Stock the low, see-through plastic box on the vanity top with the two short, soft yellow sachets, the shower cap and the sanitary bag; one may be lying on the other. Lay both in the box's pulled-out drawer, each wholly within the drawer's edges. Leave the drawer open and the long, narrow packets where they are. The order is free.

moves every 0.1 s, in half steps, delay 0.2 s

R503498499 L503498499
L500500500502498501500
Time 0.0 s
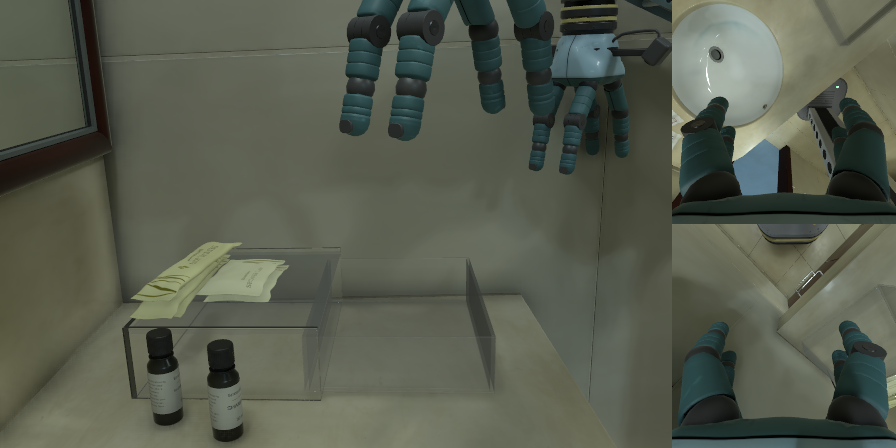C515 R570531441500600500427500432111t519434631i519566631m481566631r481434631e642502440 L518507351500600500573500568112t519566631i519434631m481434631r481566631e533441277

L488502504506494502500e498514499
R504500501 L464504513511486504500e495534496
L432510525520474505500e489564496
L403522534528464505500e483588500
L382538546532456505500
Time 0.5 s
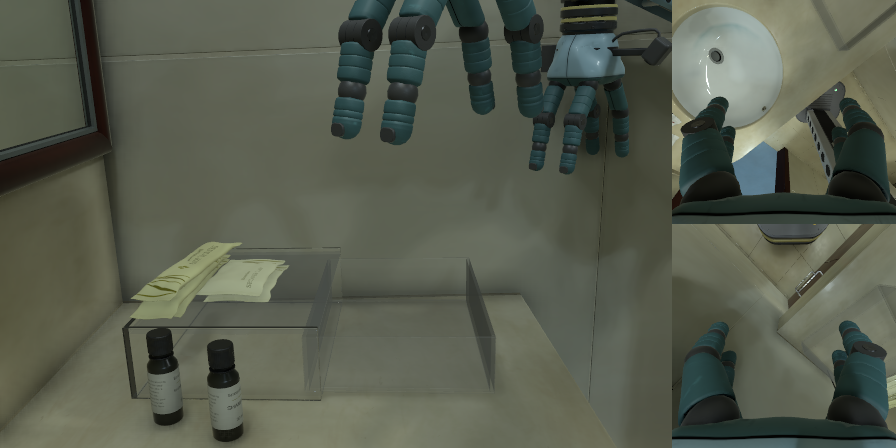C515 R570531441500600500427500432111t519434631i519566631m481566631r481434631e642503440 L514508353499600504570498571112t519566631i519434631m481434631r481566631e532445276

R503500499 L372558557534452506500e477624534
L370578573530450506500e474634561
L381596596525454507500e471632594
L401606624516460508500e471618625
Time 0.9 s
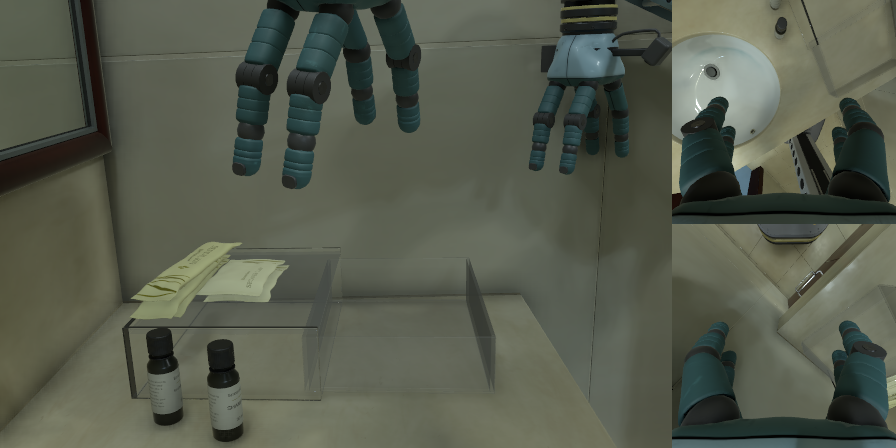C515 R570531441500600500427500432111t519434631i519566631m481566631r481434631e642502440 L494515361494598521550484585112t519566631i519434631m481434631r481566631e529465281

L425604654509470512500e474598654
L449590675502478518500e479570675
L472564689495488526500e490542685
L487530688492496535500e501514685
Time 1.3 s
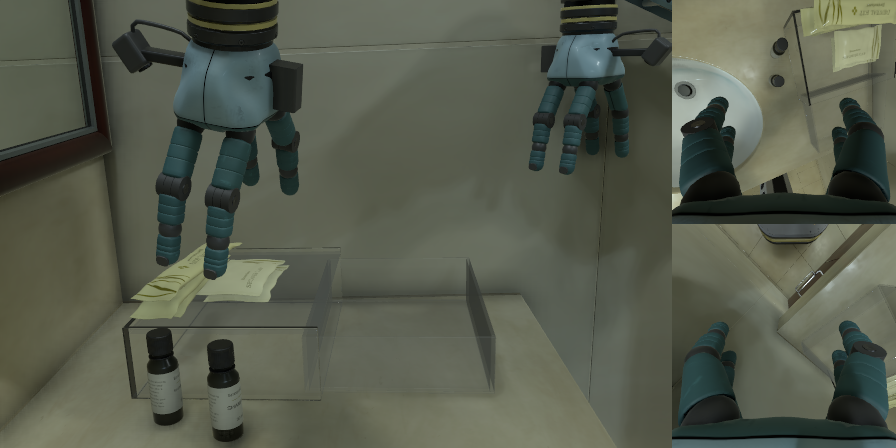C515 R570531441500600500427500432111t519434631i519566631m481566631r481434631e642503440 L477533381487595528531477593112t519566631i519434631m481434631r481566631e524483305

L497498679489502543500e512492676
L501470661490506545500e521476658
L503452637491506544500e525468634
L503446607492506540500e526468607
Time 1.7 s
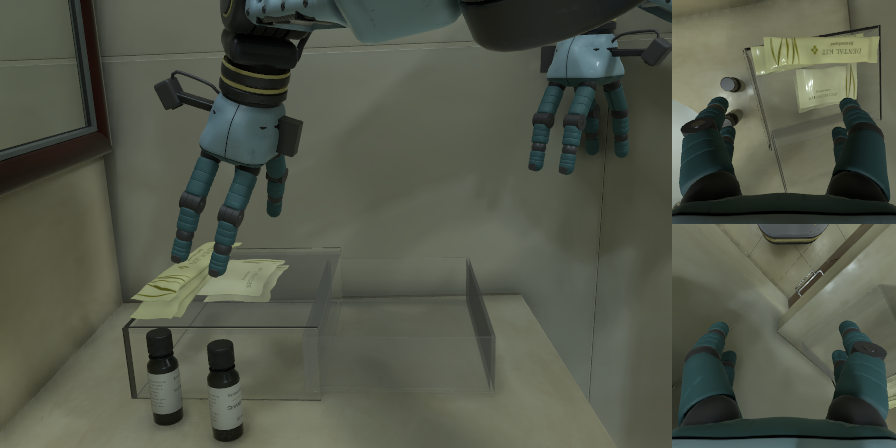C515 R570531441500600500427500432111t519434631i519566631m481566631r481434631e642502440 L473539412469593522531488594112t519566631i519434631m481434631r481566631e525484334

L503452577495504532500e523472578
L503466546499504521500
L503482520500502511500
hold
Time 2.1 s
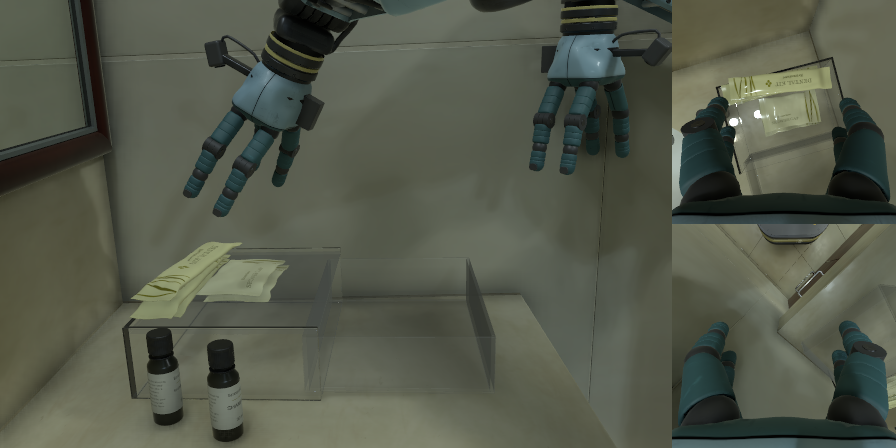C515 R570531441500600500427500432111t519434631i519566631m481566631r481434631e642503440 L472531430452585519536499593112t519566631i519434631m481434631r481566631e528479349

hold
hold
L503498499
hold
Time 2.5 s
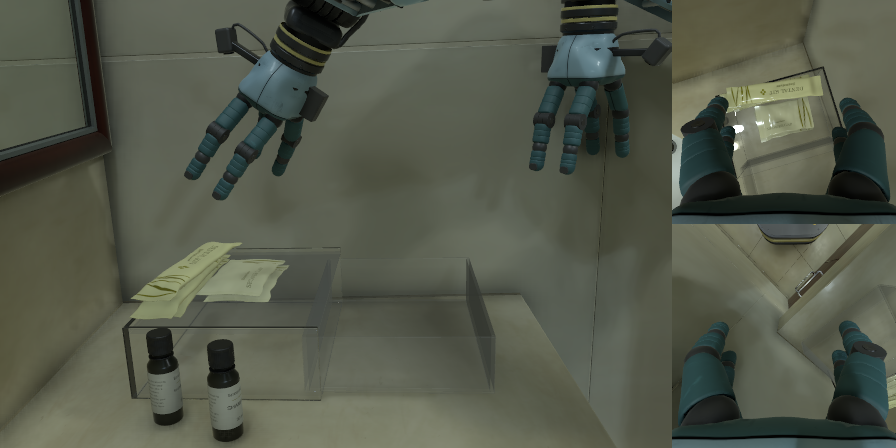C515 R570531441500600500427500432111t519434631i519566631m481566631r481434631e642503440 L472530432449584520536500593112t519566631i519434631m481434631r481566631e528479349

R503506499e497506501 L503506499e502508505
R503522499e498522499 L503522499e502522505
R503540499e498538499 L503540499e502540505
R503552499e498548499 L503550499e502550505
R502550501e497552501 L503550499e502552505
